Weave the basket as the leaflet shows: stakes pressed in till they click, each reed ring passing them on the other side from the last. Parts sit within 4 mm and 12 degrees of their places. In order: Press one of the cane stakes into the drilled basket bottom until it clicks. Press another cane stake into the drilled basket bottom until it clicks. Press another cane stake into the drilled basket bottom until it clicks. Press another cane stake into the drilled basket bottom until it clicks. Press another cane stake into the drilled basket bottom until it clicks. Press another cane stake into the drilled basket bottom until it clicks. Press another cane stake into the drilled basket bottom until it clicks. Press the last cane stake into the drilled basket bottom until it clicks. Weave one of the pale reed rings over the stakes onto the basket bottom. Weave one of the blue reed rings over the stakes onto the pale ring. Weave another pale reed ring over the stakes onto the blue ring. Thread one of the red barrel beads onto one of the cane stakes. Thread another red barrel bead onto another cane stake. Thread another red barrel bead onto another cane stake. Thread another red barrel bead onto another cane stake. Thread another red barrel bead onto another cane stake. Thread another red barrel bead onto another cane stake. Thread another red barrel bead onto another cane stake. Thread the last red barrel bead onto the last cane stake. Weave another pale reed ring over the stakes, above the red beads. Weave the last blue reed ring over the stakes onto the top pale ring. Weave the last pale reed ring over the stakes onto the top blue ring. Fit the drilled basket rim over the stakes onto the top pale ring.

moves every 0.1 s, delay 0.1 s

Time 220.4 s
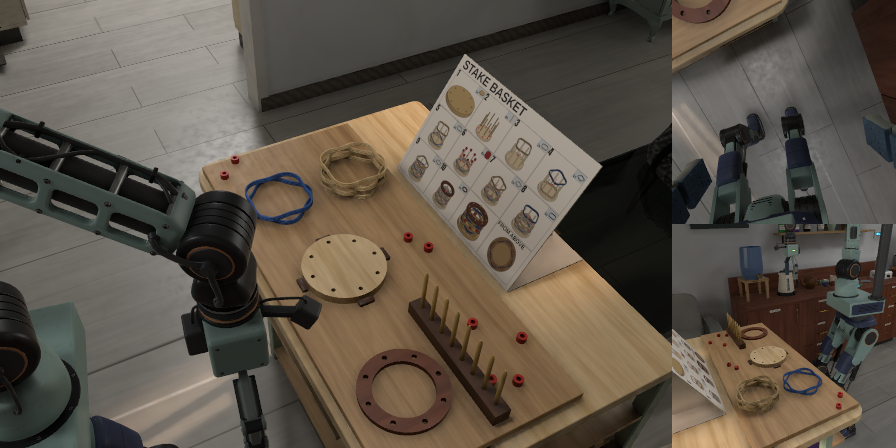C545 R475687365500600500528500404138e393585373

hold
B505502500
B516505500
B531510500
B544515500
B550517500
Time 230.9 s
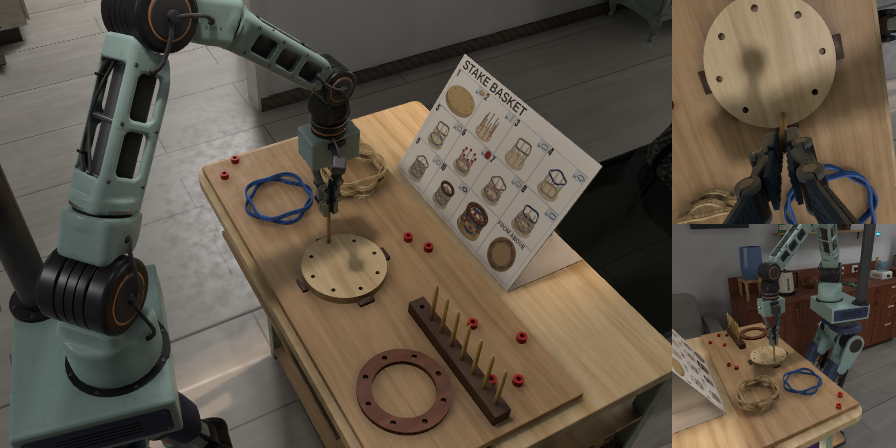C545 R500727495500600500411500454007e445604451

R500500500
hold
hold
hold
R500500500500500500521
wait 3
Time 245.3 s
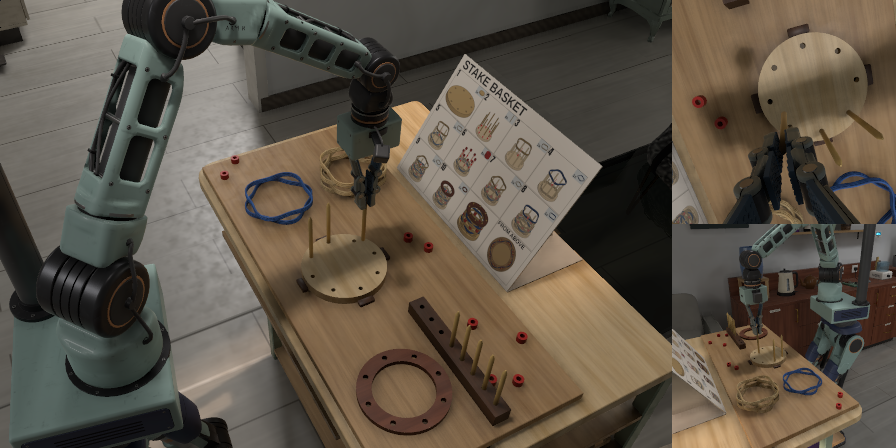C545 R516717491500600500411500454007e451604448

R492511514
R497508506
hold
hold
hold
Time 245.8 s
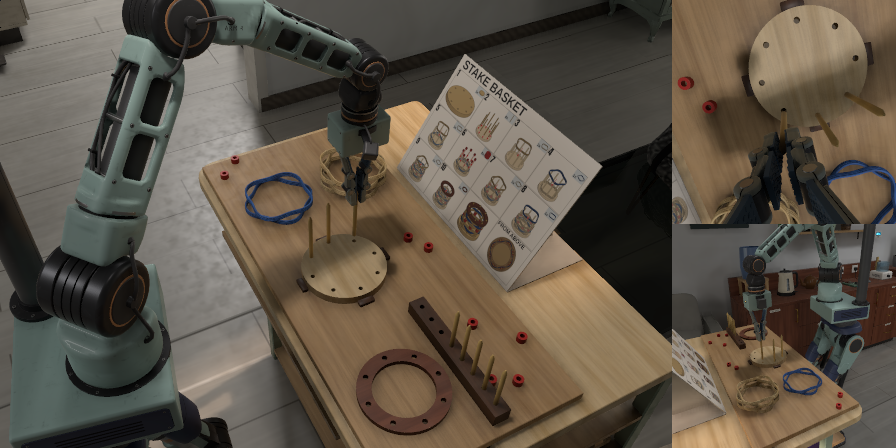C545 R513721496500600501411500454007e450607452

R500504501
R500508501
R500508501
R500506500
R500506500
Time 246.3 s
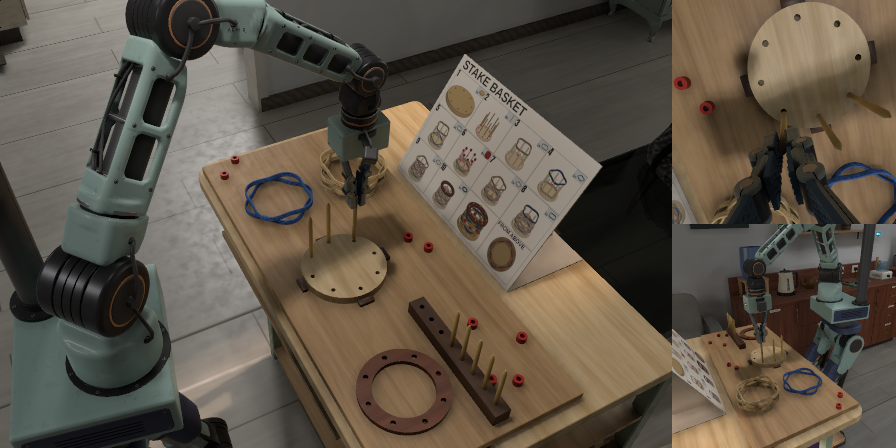C545 R513723496500600500411500454007e451608453

R500509500
R500515500
R500520500
R501514500
R500511500
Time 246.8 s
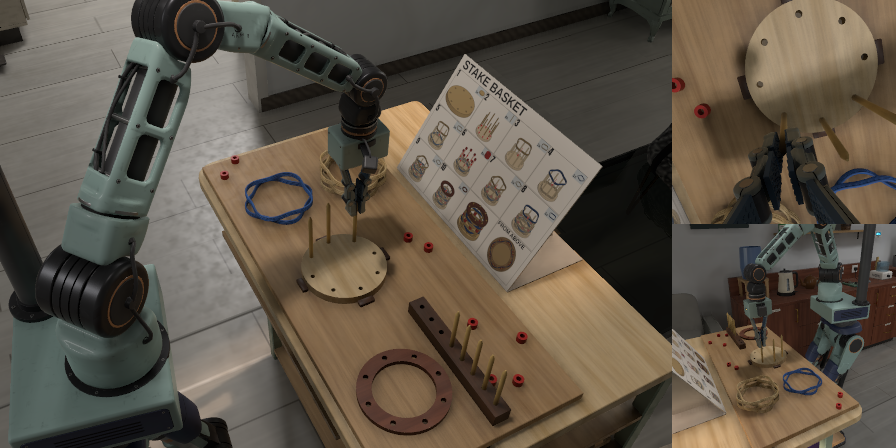C545 R513728496500600501411501454007e452609455

R500507500499500500500
R500504500
R500503500
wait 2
R500500500500500500500
hold
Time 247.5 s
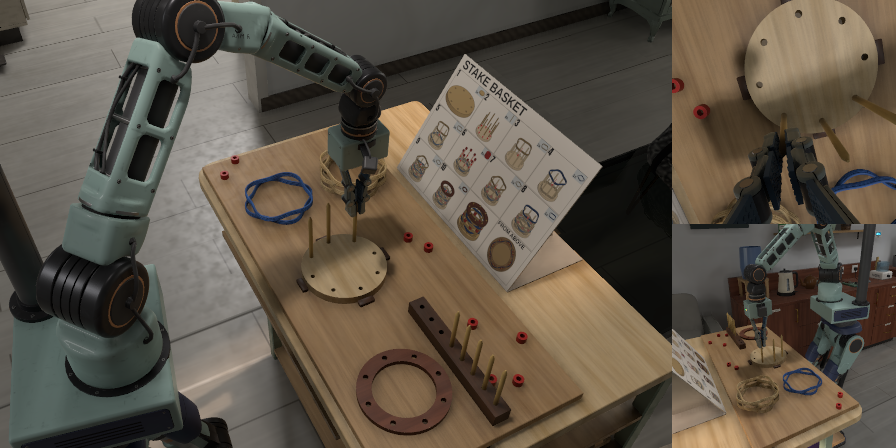C545 R513728496500600500411500454007e452610455

hold
hold
R501500501500500500521
hold
hold
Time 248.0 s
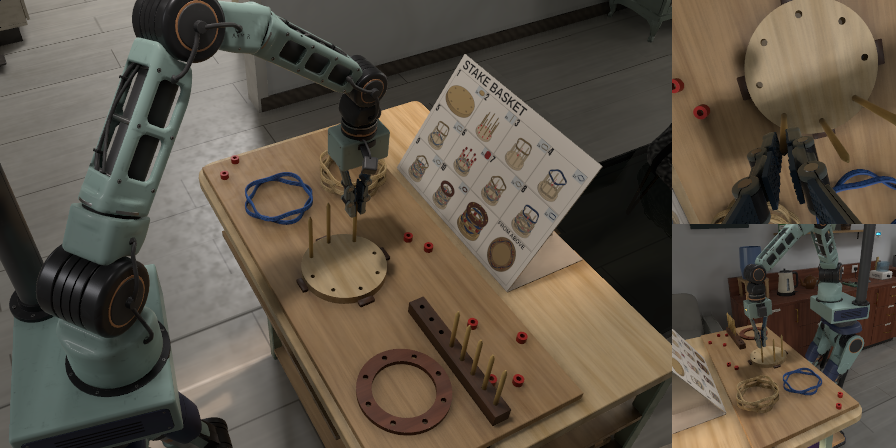C545 R513728496500600501411500454013e452610455

hold
hold
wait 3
R499483499
R501467496
R511468482
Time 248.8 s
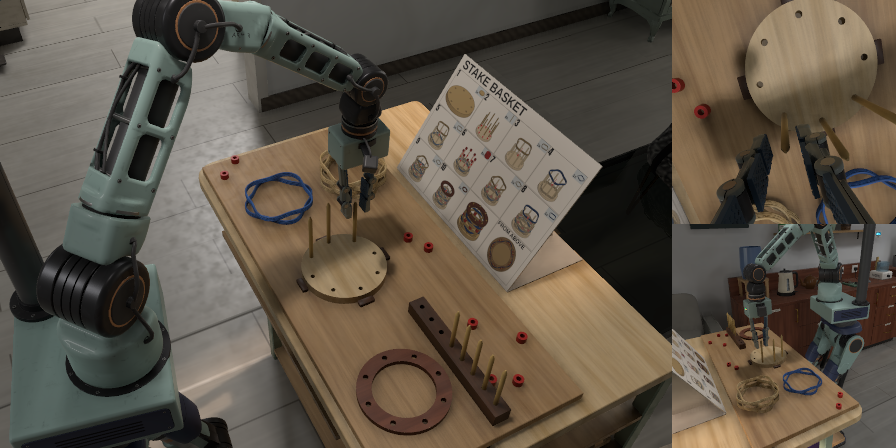C545 R513726496500600500411500454028e451609454

R522482466
R528494456
R528499454
R528501454
R529501454
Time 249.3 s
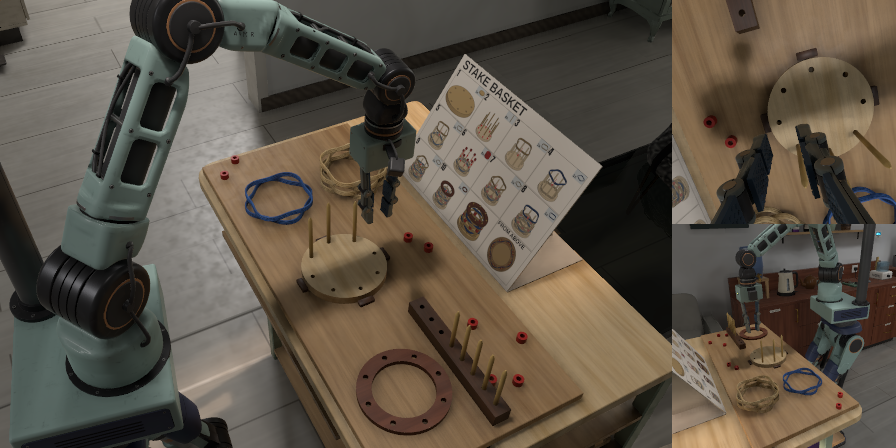C545 R524717478500600501411500454028e455603444

R529501453
R529501452
R529501454
R529501454
R529502453
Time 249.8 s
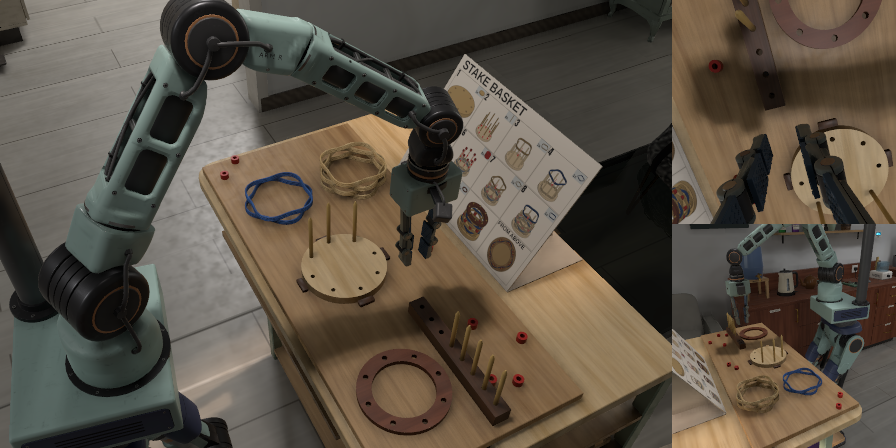C545 R539717453499600501411500454028e464604436

R528503455
R525507461
R519513469
R511519482
R504522494
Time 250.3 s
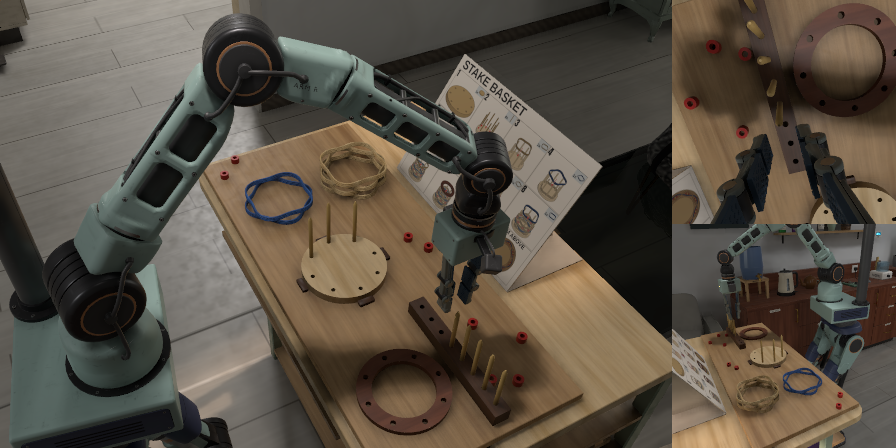C545 R552721431499600500411499454028e476608430

R500519500
R500513501500500499500
R500506501
R499502500
hold
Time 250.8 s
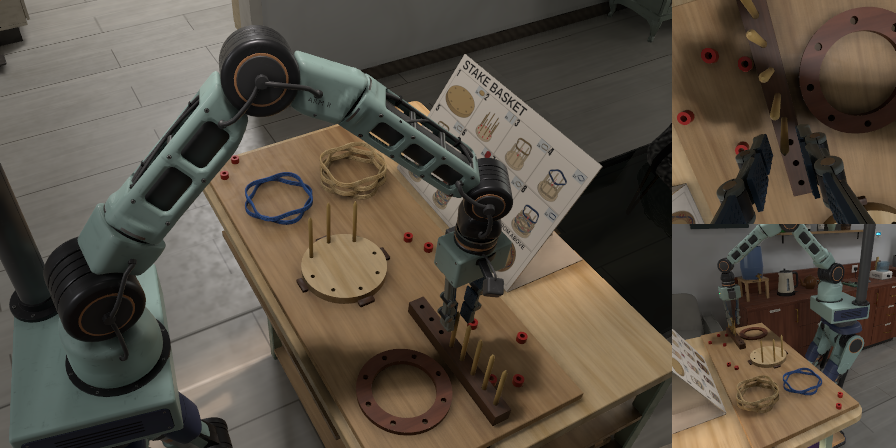C545 R553729429500600500411500454028e479612430

hold
R501500500500500500472
hold
R500500500
hold
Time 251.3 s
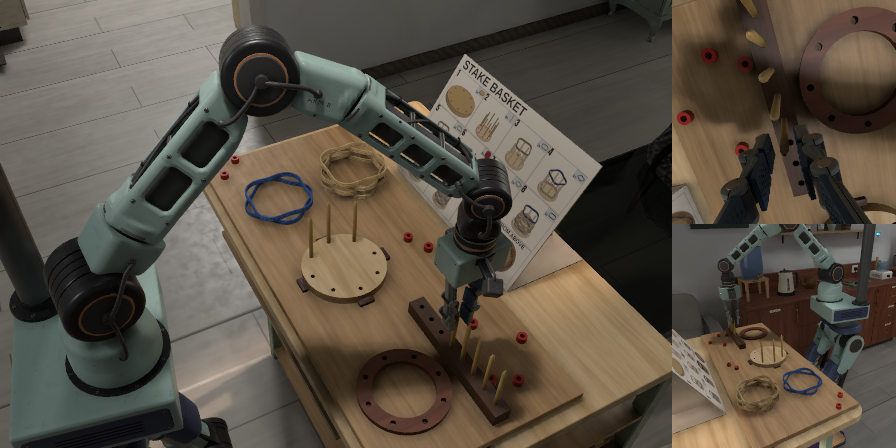C545 R553729429500600500411500454018e479612430

hold
hold
hold
hold
R500490500
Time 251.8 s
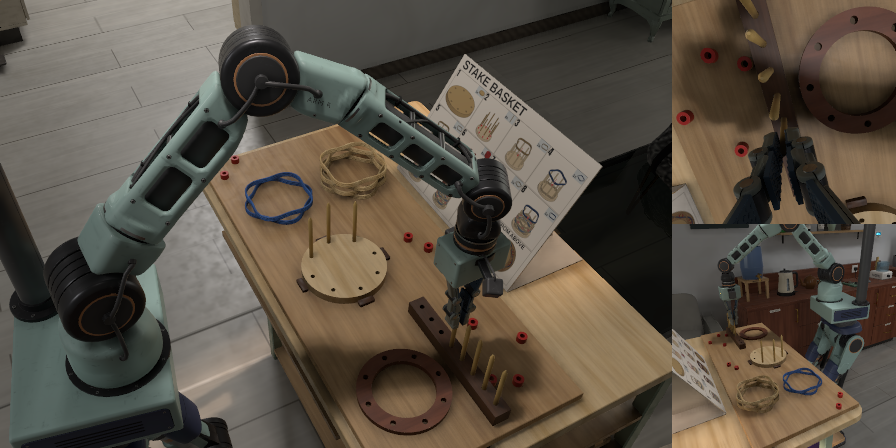C545 R553729429500600500411500454007e479611430

R500480500
R500474500
R497474501
R486478509
R472485519
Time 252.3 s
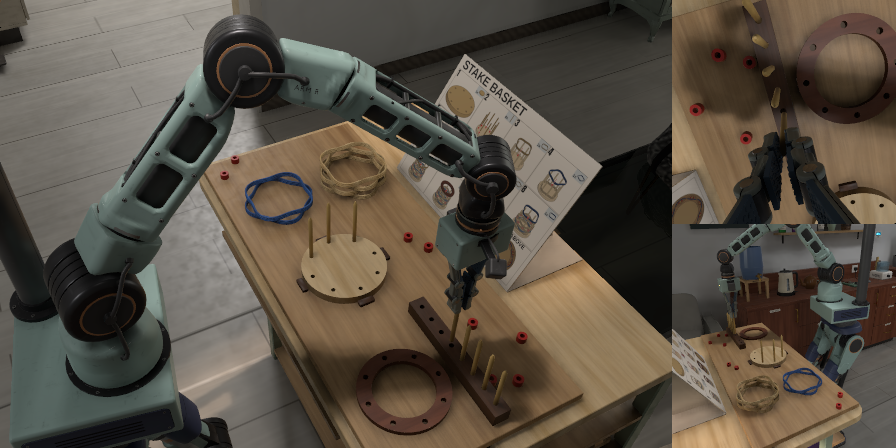C545 R552718430500600500411500454007e475608429

R462494526499500500500
R458499529
R457502529
R458502529e472489505
R457502529
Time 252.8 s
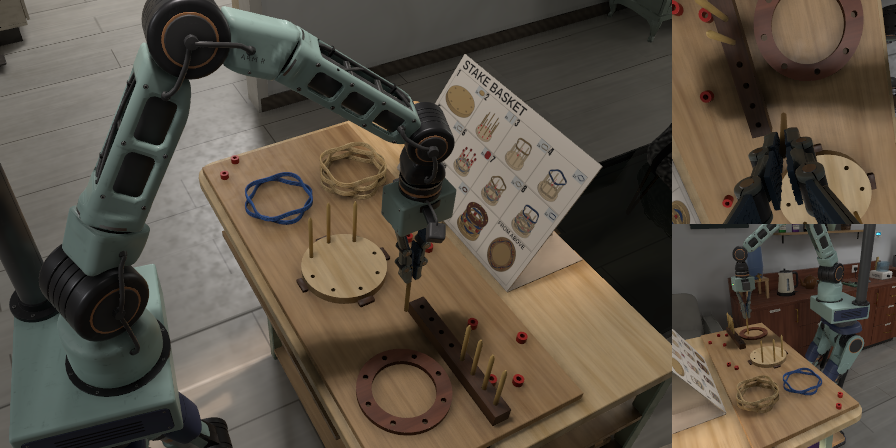C545 R531716444501600500411501454006e460599430

R457501529
R457501529
R457502530
R458502529
R459502528
